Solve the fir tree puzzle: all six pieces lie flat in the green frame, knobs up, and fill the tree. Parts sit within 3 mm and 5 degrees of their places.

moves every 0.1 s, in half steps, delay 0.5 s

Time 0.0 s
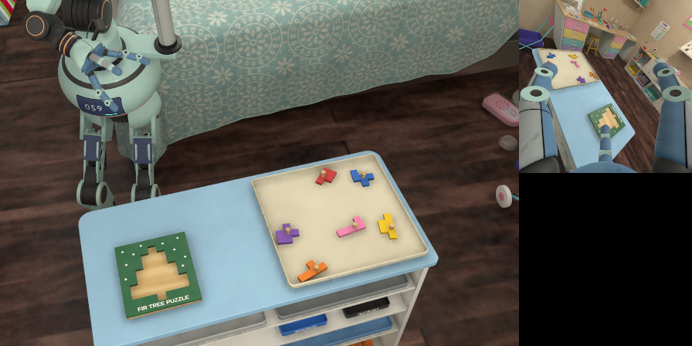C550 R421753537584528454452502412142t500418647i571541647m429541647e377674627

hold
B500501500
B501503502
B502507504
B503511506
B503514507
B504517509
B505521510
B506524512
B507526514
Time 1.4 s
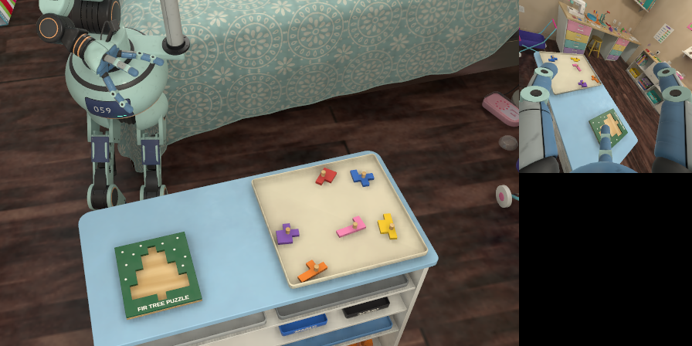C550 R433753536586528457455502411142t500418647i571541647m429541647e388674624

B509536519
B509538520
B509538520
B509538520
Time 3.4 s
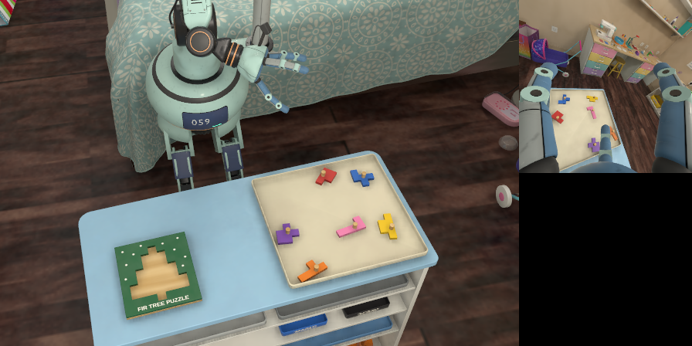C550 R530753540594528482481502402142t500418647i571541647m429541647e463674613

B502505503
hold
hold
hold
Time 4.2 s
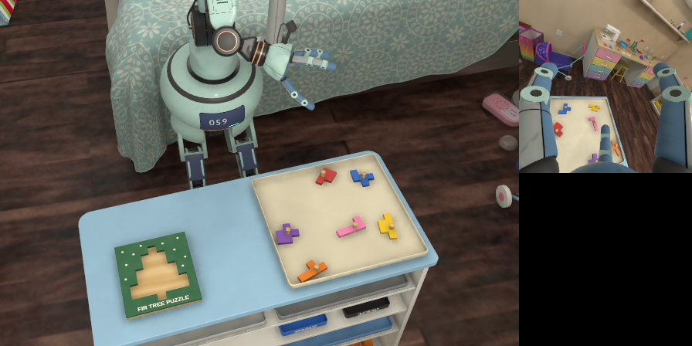C550 R543753543595528485484502401142t500418647i571541647m429541647e471674613

R500504500
R500516500e500514500
R500530500e500532503
R500540503e500544503
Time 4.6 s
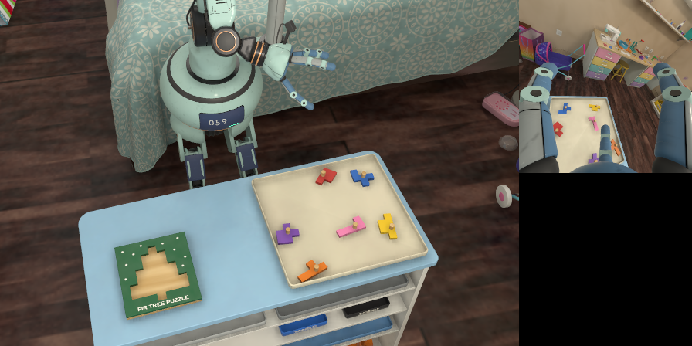C550 R542753543595528485484502401142t500418647i571541647m429541647e471674613

R500546503e500542497
R500550500e502540490
R500546497e502538493
R500540497e500538497
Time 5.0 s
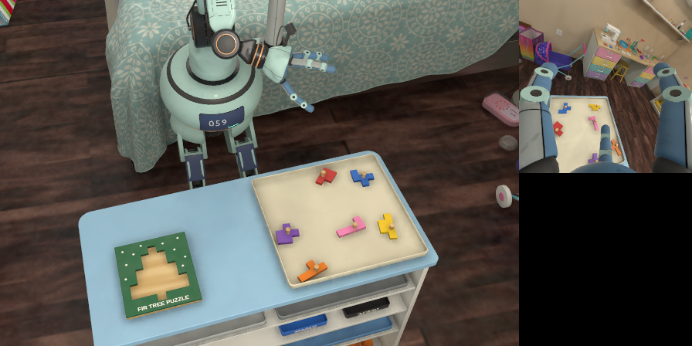C550 R542757542595529485484502401142t500418647i571541647m429541647e471677613

R500538500e500540500
R500542500e500540497
R500542500e500540497
R500542500e502540499
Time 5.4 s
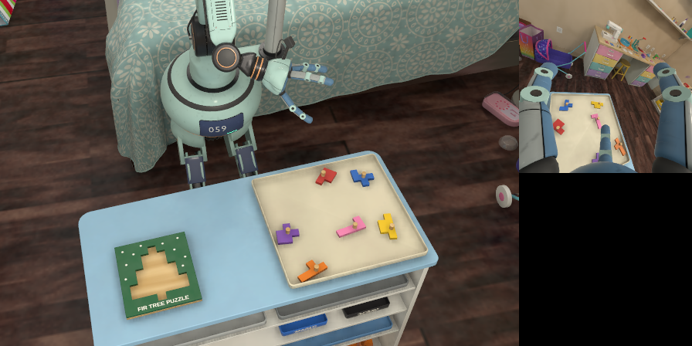C550 R542767543595528485484502401142t500418647i571541647m429541647e472686611

R500540500e500540500
R500540500e500540500
R500538500e500540503
R500528500e499540514
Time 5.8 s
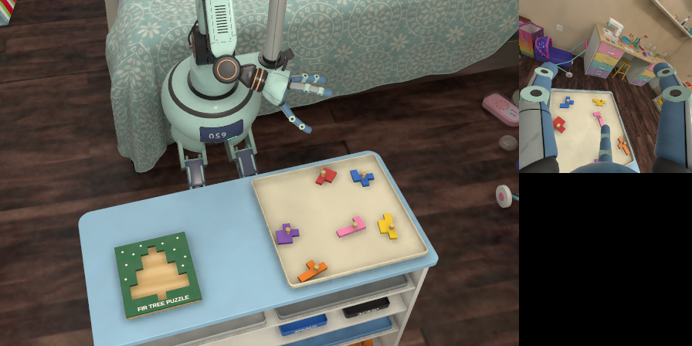C550 R542776543595528485484502401142t500418647i571541647m429541647e472695611

R500514500e497530515
hold
hold
hold
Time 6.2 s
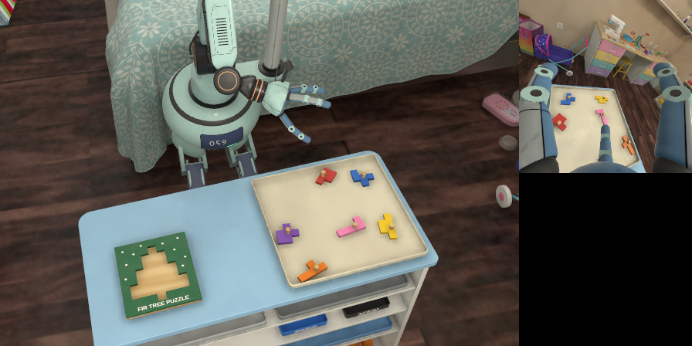C550 R542785543595528485484502401142t500418647i571541647m429541647e472703611

hold
hold
Rt500512500i490494500m510494500
R500504497500500503500
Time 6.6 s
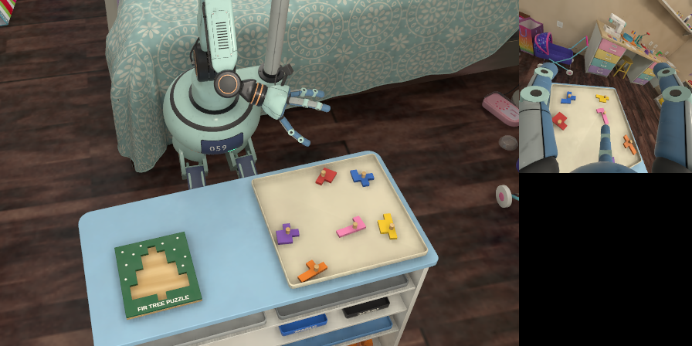C550 R542786543595528485484502401142t500418647i571541647m429541647e472707613

R502506493t500510499i491495499m509495499
R504508489499502506500t500507499i491495499m509495499
R505510483499502508500t500506500i490495500m510495500
R506512482500502510500t500506500i490494500m510494500
R507516477500502513500t500506500i489494500m511494500
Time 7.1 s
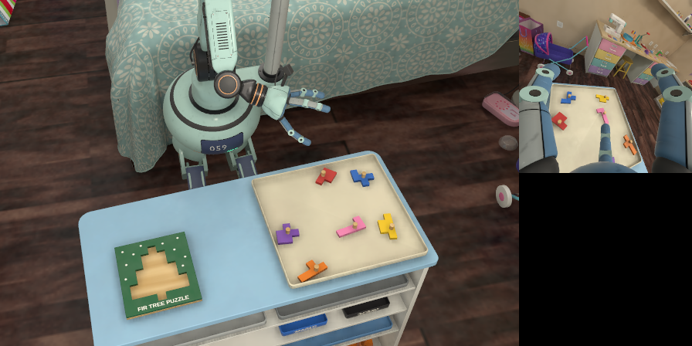C550 R542787542595529485484502401128t500428647i563536647m437536647e472707613

R507520471498502517500t500507500i490494500m510494500
R510528461500504523500t500508500i490494500m510494500
R511532453500504526500t500508500i490494500m510494500
R511534447500504528500t500509500i490494500m510494500
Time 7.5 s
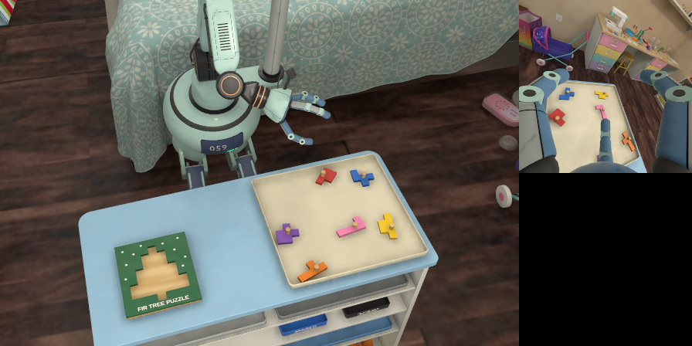C550 R544789539593534484483501401106t500436647i552530647m448530647e472707611

R512536444501504530500t500509500i490494500m510494500
R510538446503504529500t500511500i490494500m510494500
R509538444503504529500t500512500i489494500m511494500
R506540441501504530500t500512500i495498500m505497500
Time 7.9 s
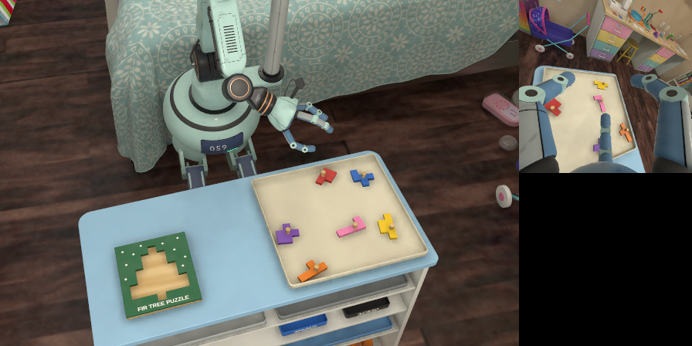C550 R546795531586548483481498402081t500445647i540523647m460523647e473708605

R508540442503504529500t500512500i495497500m505497500
R508540442503504529500t500509500i499499500m501500500
R506540441504504530500t500505498i489494496m511494496
R503542441505502529500t500504500i499499500m501499500
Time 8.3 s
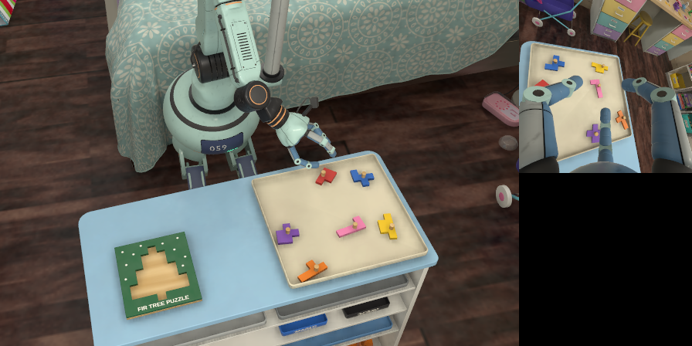C550 R548804519573566482480495402054t500458647i528516647m472516647e476710595

R502542442505502529500t500507498i492495497m508495497
R502544442506502526500t500515495i484491492m516491492
R502544442506502526500t500500501i503502501m497502501
R499546442507502528500
